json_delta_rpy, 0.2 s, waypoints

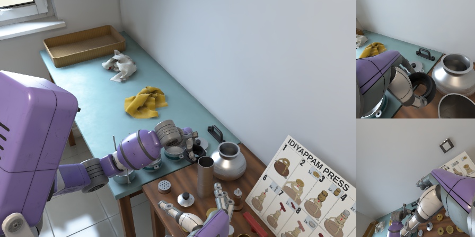R 423 -42 1314, -8 97 -23, 100 7 -5, 96, tips 15 -12 123, 21 106 124, 4 106 125, -13 107 122. L 595 419 965, 34 -12 -93, -36 -93 -1, 42, tips 15 -8 124, 15 -85 125, 6 -45 63, -10 -42 56. Camera 279 -441 1855, 22 75 -63, 96 -30 -1

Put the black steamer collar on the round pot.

{"right": {"rotation": {"roll": 0.0, "pitch": 0.0, "yaw": -0.1}}, "left": {"position": {"x": 44.9, "y": 13.7, "z": 30.2}, "rotation": {"roll": 0.0, "pitch": -0.2, "yaw": -7.1}, "grip": 0.29, "thumb": {"thumb_x": 0.8, "thumb_y": -15.5, "thumb_z": -1.1}, "index": {"index_x": 1.2, "index_y": 15.4, "index_z": -1.1}, "middle": {"middle_x": 0.0, "middle_y": -0.1, "middle_z": -0.2}, "ring": {"ring_x": 0.1, "ring_y": 0.7, "ring_z": 0.4}}}
